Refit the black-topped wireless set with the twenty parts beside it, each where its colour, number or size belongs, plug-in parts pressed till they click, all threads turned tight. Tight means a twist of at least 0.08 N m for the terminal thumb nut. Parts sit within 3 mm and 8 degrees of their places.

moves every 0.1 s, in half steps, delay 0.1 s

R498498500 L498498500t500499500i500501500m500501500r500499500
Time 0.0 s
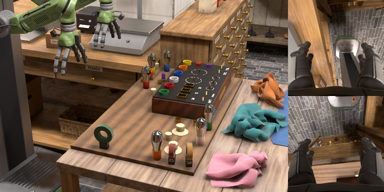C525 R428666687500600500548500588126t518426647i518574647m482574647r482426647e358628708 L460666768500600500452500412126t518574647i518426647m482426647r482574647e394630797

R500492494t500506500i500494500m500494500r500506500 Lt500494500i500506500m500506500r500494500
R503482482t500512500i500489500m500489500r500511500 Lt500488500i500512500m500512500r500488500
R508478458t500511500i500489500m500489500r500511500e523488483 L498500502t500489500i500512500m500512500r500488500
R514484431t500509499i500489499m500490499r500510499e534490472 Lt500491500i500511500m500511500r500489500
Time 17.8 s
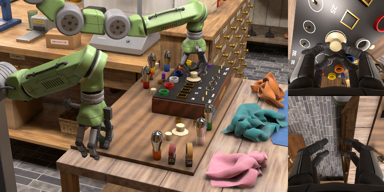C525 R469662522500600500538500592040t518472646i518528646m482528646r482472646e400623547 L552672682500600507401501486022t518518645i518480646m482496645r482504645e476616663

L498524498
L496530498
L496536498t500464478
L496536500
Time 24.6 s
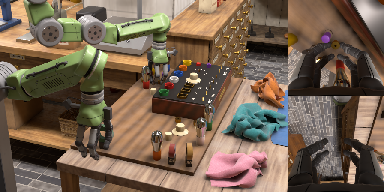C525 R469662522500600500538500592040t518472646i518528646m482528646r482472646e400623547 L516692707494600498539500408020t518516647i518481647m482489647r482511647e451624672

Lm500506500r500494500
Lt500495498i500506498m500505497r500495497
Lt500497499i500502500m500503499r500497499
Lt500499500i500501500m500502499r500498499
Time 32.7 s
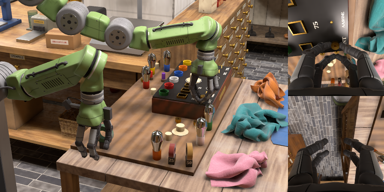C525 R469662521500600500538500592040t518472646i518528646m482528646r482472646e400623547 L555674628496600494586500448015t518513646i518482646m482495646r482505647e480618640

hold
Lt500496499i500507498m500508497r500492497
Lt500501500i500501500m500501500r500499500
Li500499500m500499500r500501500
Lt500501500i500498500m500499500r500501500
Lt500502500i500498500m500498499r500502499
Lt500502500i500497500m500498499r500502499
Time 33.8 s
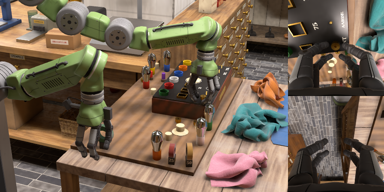C525 R469662521500600500538500592040t518472646i518528646m482528646r482472646e400623547 L555675628496600495585500447035t518524646i518472647m482480647r482520647e480618640

L498496500500486500500i500502500
L500492498500460500500i500504500
L502490498498430498500
L508494498498406498500t500501500
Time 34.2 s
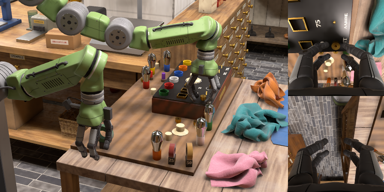C525 R469662521500600500538500592040t518472646i518528646m482528646r482472646e400623547 L556674628498600493596500471031t518523646i518475646m482477646r482523646e480618641

L510498501500392500500
L512498501500386500500
L512498503500386500500
L512498507500386500500
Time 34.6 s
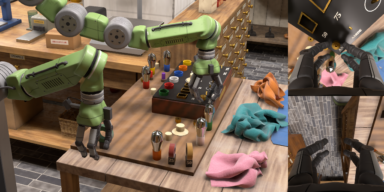C525 R469662521500600500538500592040t518472646i518528646m482528646r482472646e400623547 L559674628503600494588500548031t518524646i518476646m482477646r482523646e480617641

L509496511500386500500
L505496514500386500500
L501498516500388500500
L501498516500386498500e500494500
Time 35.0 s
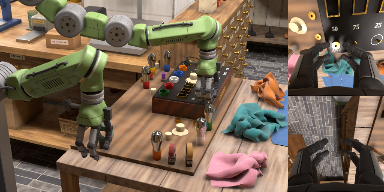C525 R469662521500600500538500592040t518472646i518528646m482528646r482472646e400623547 L561674631506600498526500597031t518524646i518476646m482477646r482523646e480614641

L497498516500386498500e502498498
L493498514500386500500
L491498514498386500500
L487498513500386500500
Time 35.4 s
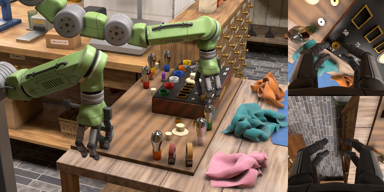C525 R469662521500600500538500592040t518472646i518528646m482528646r482472646e400623547 L561674634506600504447500585031t518524646i518476646m482477646r482523646e480613641

L483498513500386500500
L483498509500388500500
L484500505500396500500
L486500503500414500500e502488498
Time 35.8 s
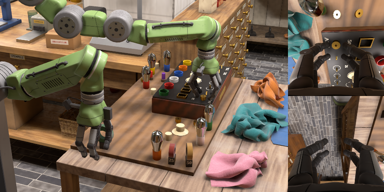C525 R469662521500600500538500592040t518472646i518528646m482528646r482472646e400623547 L558674636501600507403500523031t518524646i518476646m482477646r482523646e480609641

L488500501500442500500t500496500i500504500m500505500r500495500
L492500500500472500500
Lt500496500i500504500m500505500
Lt500496500i500504500m500505500r500495500
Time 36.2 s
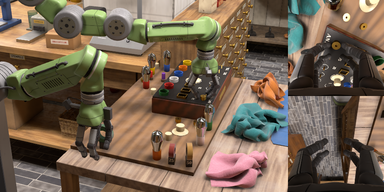C525 R469662521500600500538500592040t518472646i518528646m482528646r482472646e400623547 L557674636500600507400500496024t518520646i518480646m482481646r482519646e480609641

Lt500496500i500504500m500505500r500495500
Lt500496500i500504500m500505500
Lt500501500i500504500m500505500r500495500
Lt500501500i500499500m500505500r500495500
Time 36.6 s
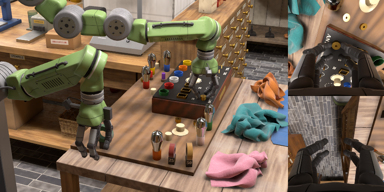C525 R469662521500600500538500592040t518472646i518528646m482528646r482472646e400623547 L557674636500600507400500496019t518518647i518483647m482487647r482514646e480609641

Li500499500m500505500r500495500
Lm500505500r500495500
Lm500505500r500495500
Lm500505500r500495500
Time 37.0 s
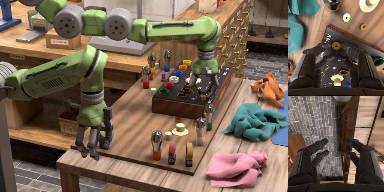C525 R469662521500600500538500592040t518472646i518528646m482528646r482472646e400623547 L557674636500600507400500497021t518519647i518482647m482492647r482508647e480609641

Lt500496499i500505498m500504498r500496498
Lt500490497i500514495m500512494r500489494
Lt500485494i500521491m500519489r500481489
Lt500485494i500522491m500520489r500480489
L498498500500514500500
